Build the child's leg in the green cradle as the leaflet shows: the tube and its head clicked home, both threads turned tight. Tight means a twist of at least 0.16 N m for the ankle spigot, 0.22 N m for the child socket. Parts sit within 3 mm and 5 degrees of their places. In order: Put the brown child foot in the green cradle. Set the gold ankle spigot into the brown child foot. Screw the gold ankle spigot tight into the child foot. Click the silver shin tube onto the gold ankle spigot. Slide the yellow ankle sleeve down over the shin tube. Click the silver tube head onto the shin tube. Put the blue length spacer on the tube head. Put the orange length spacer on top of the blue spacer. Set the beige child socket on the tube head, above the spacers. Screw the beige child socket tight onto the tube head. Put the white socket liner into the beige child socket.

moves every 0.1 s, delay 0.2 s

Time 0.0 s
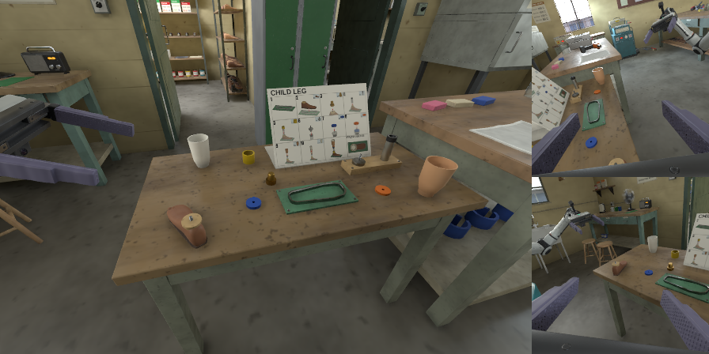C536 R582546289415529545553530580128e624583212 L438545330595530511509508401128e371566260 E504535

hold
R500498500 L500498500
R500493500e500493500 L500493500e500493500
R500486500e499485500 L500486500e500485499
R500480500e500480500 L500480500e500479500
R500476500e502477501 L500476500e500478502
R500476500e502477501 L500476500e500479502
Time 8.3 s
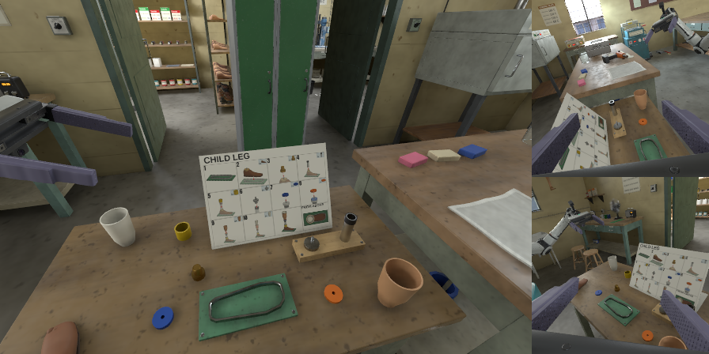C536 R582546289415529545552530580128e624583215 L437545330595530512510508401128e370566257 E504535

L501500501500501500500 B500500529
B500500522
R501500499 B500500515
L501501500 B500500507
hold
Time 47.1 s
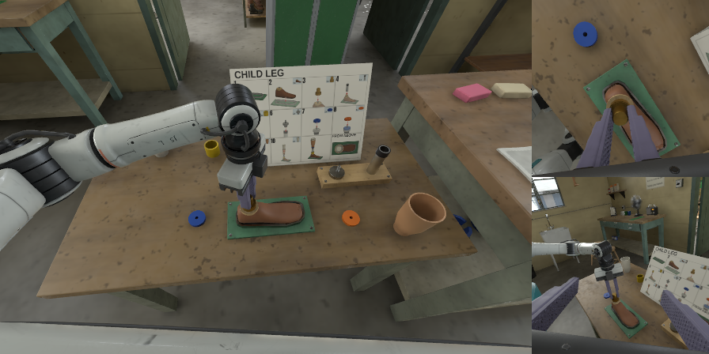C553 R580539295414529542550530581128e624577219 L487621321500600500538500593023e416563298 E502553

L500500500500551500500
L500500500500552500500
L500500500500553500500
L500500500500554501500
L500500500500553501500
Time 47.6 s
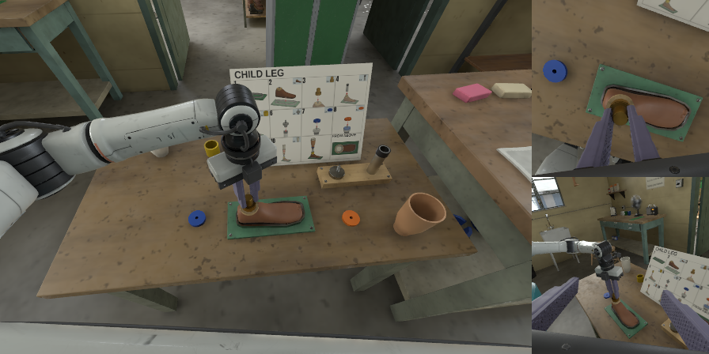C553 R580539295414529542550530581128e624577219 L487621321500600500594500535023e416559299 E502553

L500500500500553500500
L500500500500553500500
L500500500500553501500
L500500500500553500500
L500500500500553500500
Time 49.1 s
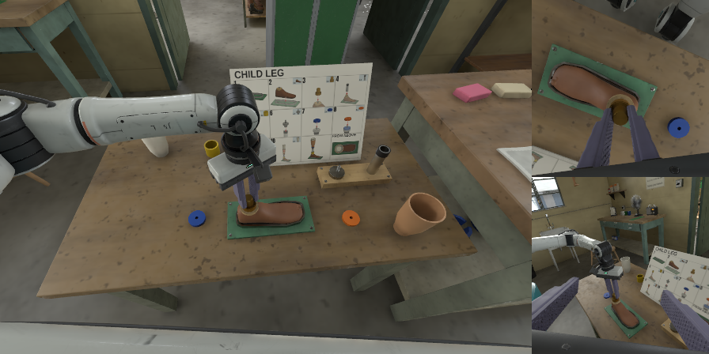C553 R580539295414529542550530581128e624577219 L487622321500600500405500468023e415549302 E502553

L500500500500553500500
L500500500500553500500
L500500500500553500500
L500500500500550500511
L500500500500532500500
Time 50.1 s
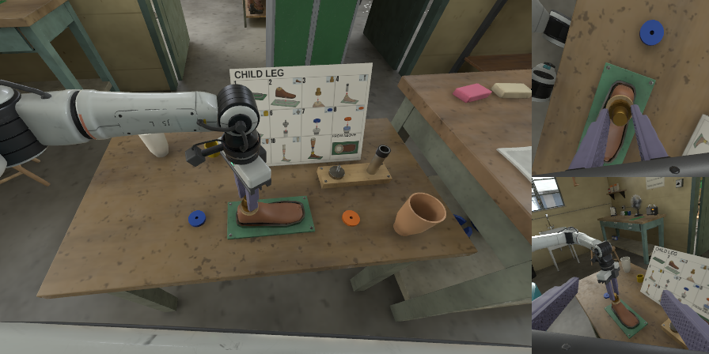C553 R580539295414529542550530581128e624577219 L487622321500600500445500583034e415546302 E502553

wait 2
L500500500500477500500
L500500500500454500500
L500500500500447500500
L500500500500446500500
L500500500500446500500e500500500
L500501500500447500500
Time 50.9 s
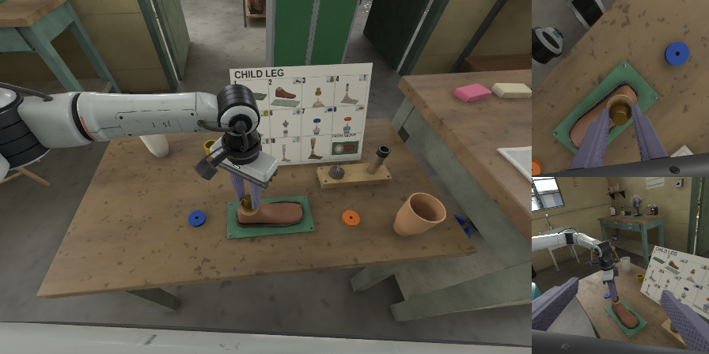C553 R580539295414529542550530581128e624577219 L487622321500600500405500533034e415548302 E502553

L500500500500447500500
L500500500500446500500
L500500500500446500500
L500500500500446500500
L500500500501446500500
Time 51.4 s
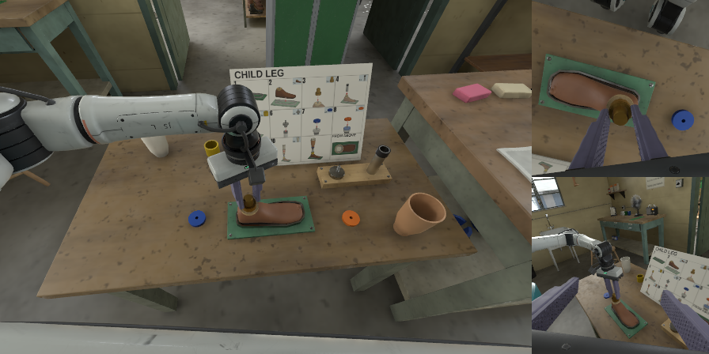C553 R580539295414529542550530581128e624577219 L487622321500600500424500435034e415549302 E502553

L500500500501447500500
L500500500500447500500
L500500500500446500500
L500500500500446500500
L500500500500447500500
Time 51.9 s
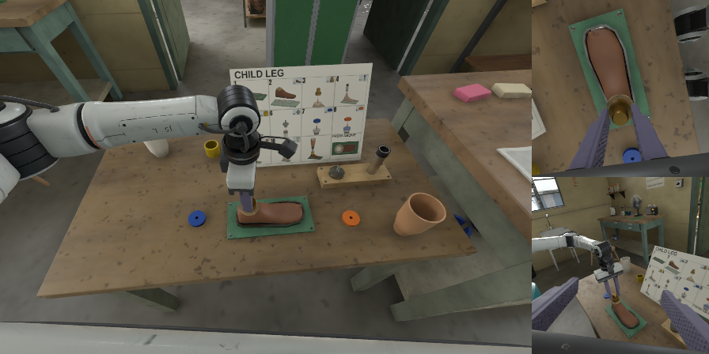C553 R580539295414529542550530581128e624577219 L487622321500600500516500401034e415552301 E502553

L500500500500447500500
L500500500501446500500
L500500500501446500500
L500500500500446500500
L500500500500446500500
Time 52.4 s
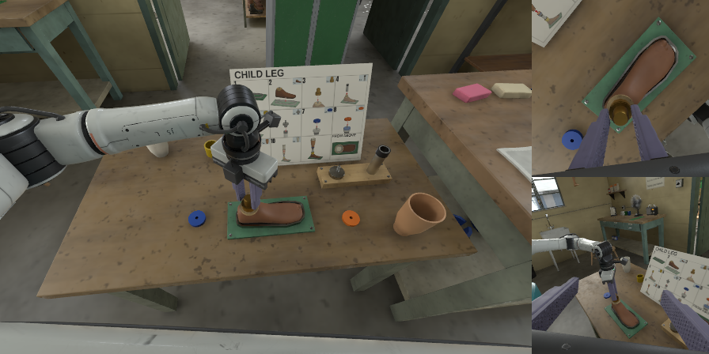C553 R580539295414529542550530581128e624577219 L487622321500600500596500473034e415556300 E502553

L500500500500447500500
L500500500500447500500
L500501500500446500500
L500501500500446500500
L501500500500451500480
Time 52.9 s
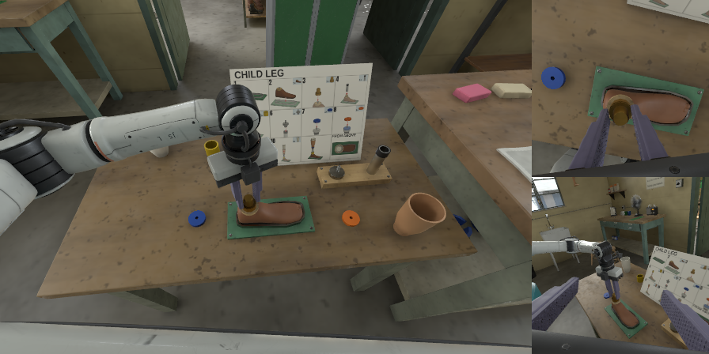C553 R580539295414529542550530581128e624577219 L487622322500600500572500569034e416561299 E502553

L500500500500470500500
L500500500500491500500
L500500500500501500500
L500500500500507500500
L500500500500524500500
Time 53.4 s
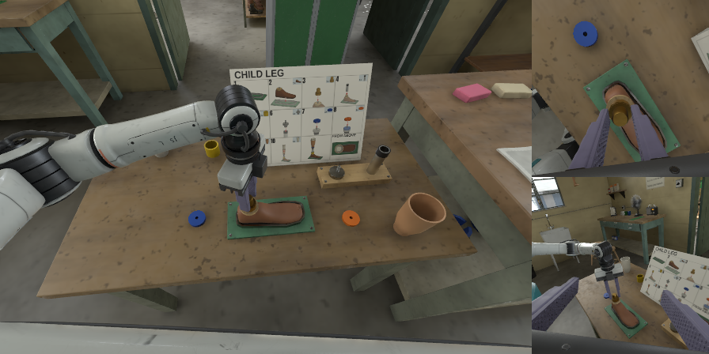C553 R580539295414529542550530581128e624577219 L487622322500600500534500594023e416563298 E502553

L500500500500542500500
L500500500500549500500
L500500500500550500500
L500500500500550500500
L500500500500550500500
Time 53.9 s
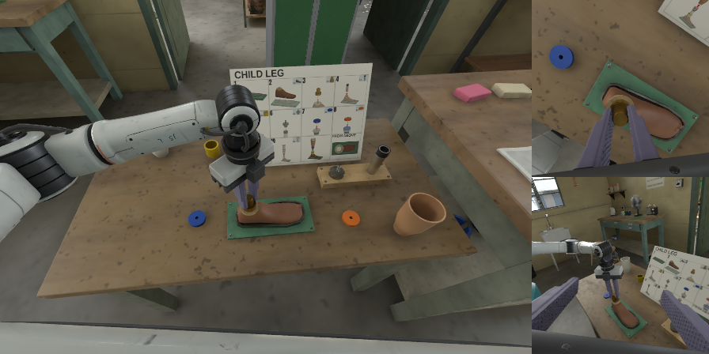C553 R580539295414529542550530581128e624577219 L487622322500600500583500556023e416560299 E502553

L500500500500550500500
L500500500500550500500
L500500500500551500500
L500500500500551500500
L499500500500550500500
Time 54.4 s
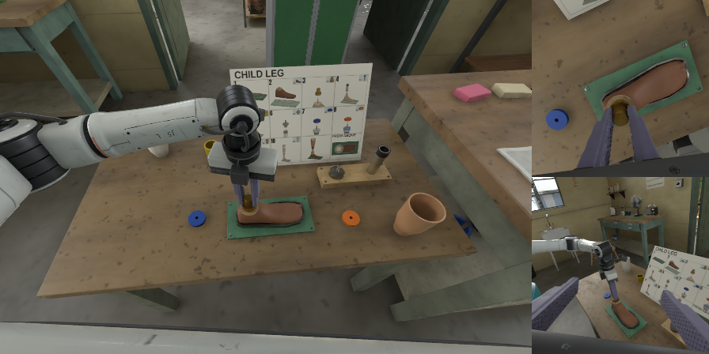C553 R580539295414529542550530581128e624577219 L488622322500600500593500463023e415556300 E502553

L499500500500550500500
L500500500500550500500
L500500500500550500500
L500500500500550500500
L500500500500550500500
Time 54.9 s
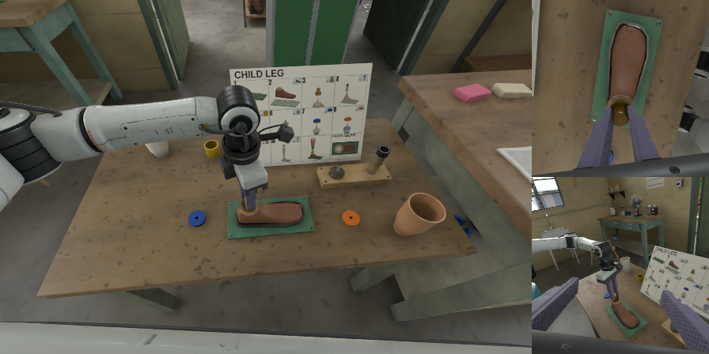C553 R580539295414529542550530581128e624577219 L487622321500600500523500403023e415552301 E502553

L500500500500551500500
L500500500500551500500
L500500500500550500500
L500500500500550500500
L500500501500550500500
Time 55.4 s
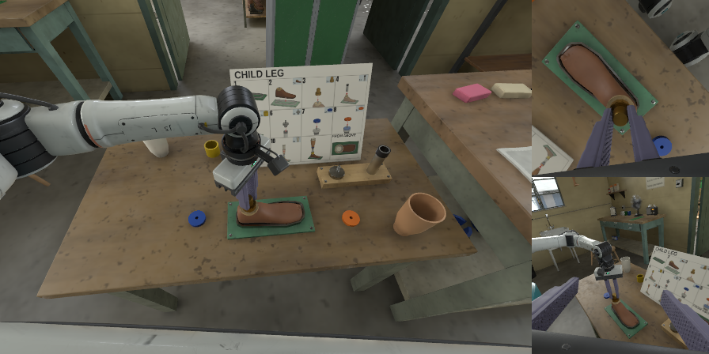C553 R580539295414529542550530581128e624577219 L487622321500600500432500426023e415550301 E502553

L500500501500551500500
L500500500500551500500
L501500500500551500500
L500500499500547500500
L500500499500542500500
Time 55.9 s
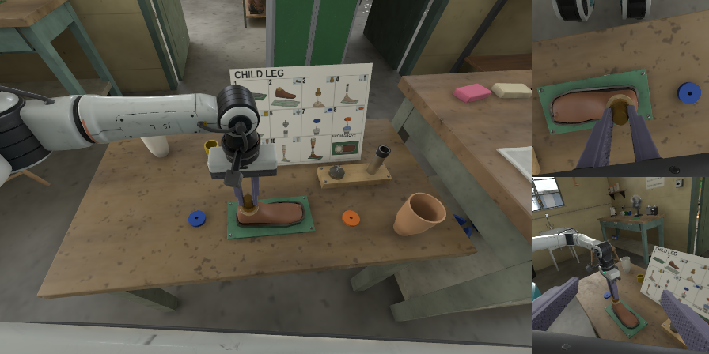C553 R580539295414529542550530581128e624577219 L487622322500600500401500512024e415547302 E502553

L500500500500536500500
L500500500500532500500
L501500500500527500500
L501500500500521500500
L500500500500512500500
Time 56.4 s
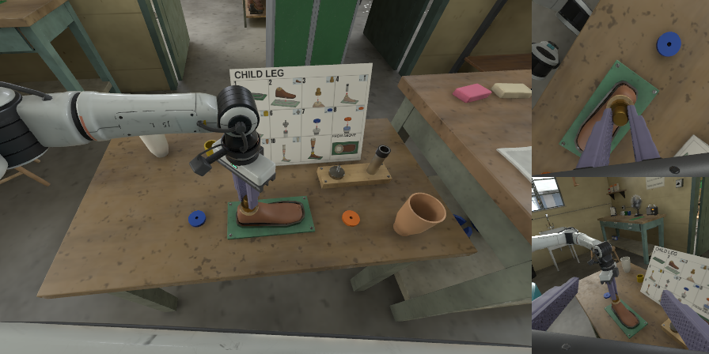C553 R580539295414529542550530581128e624577219 L487622321500600500435500576023e415546302 E502553

L500500500500505500500
hold
hold
L500500500500501500519
hold
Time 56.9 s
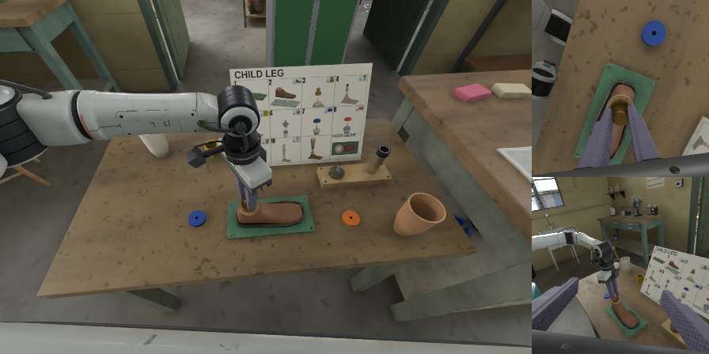C553 R580539295414529542550530581128e624577219 L487622321500600500443500582023e415546302 E502553

hold
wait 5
L500500500500500500500
hold
R500504504498500501460 L500495500
R500510510495499503460 L500485500
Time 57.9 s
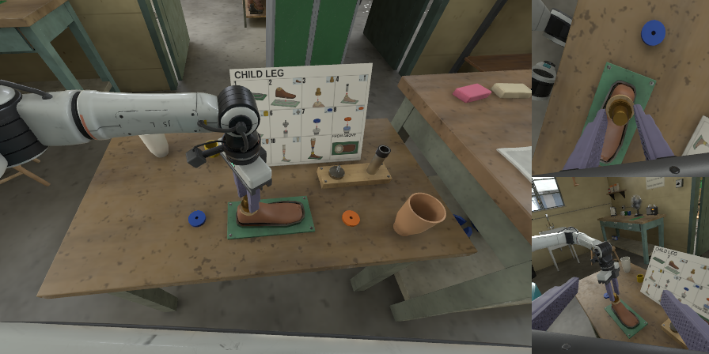C553 R580539295414529542550530581128e624577219 L487622321500600500443500582042e415546302 E502553

R498518518491497504460 L497479502502495499500
R494526527487493504500 L491479506504486498500
R494531532484494501460 L486484509506478497500
R496532532483498497464 L483491511506473497500
R498532532484502494500e512469518 L483495511506471496500
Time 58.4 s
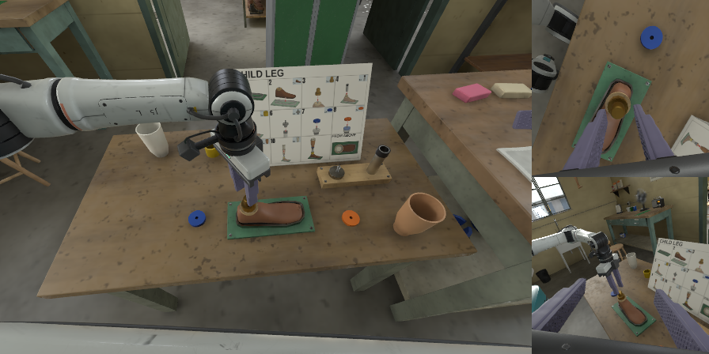C553 R578551306409531528541549577078e629569224 L484613324502600506428498570042e410541301 E502553

R502536534483509488500e509471517 L483496511506469495500e481497491
R506540535482515482500e507472514 L482497511506467494500
R508541536483520478500e503481517 L482497511505466494500
R507543538485524476500e497496525 L482498511504464493500
R506543540486526474500e491508534 L482498510504462492500
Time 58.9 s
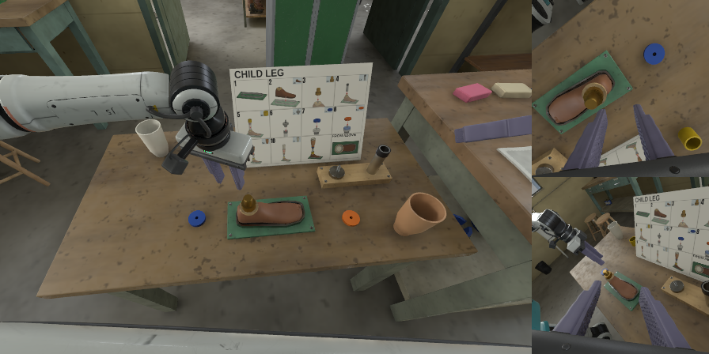C553 R580572325427562529567557548060e633554234 L474610330504598519401501516042e399541296 E502553

R505542541488526474500e483514547 L483497510503461491500
R506541543489525474500 L483497510502461491500
R506542543488524475500 L483499509502462491500
R503537540490520478500 L484499509502462490500
R499532537494515483500 L484498509503462489500
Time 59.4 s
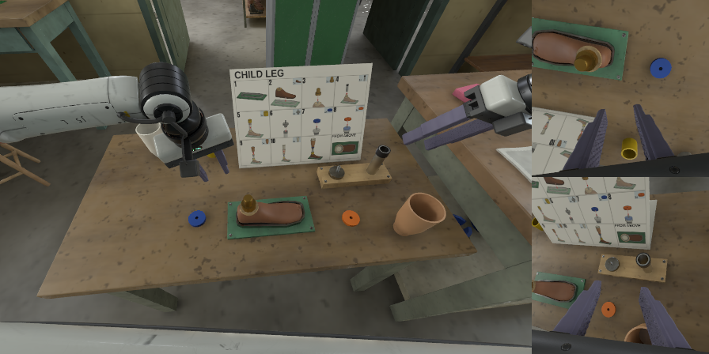C553 R583594345474591532596527502060e622561261 L465609335503596527414516451042e392543291 E502553

R498525529497511488500 L484498509503462489500
R499517520498507492500 L484497509503462489500
R499509511 L484498509503463488500
R499503504501501499500 L484498509503463487500
L484498509503463487500
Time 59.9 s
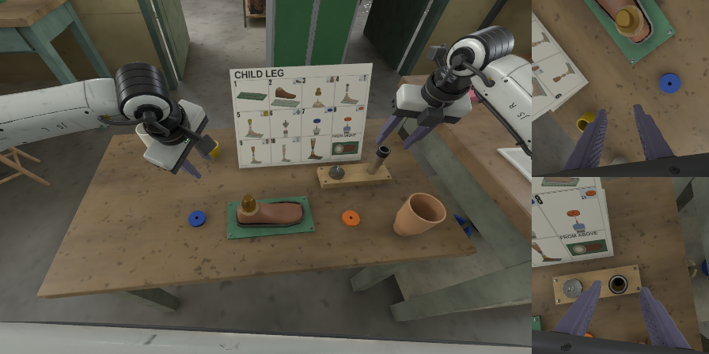C553 R584608360504597524598501479060e608562277 L456608340501594534473533409042e387546286 E502553

L483497509504463487500
R500500500500500500500 L483498509504463486500
L483497509503463485500
L482497510502464485500e493501492
L481498510501464486500e493499493
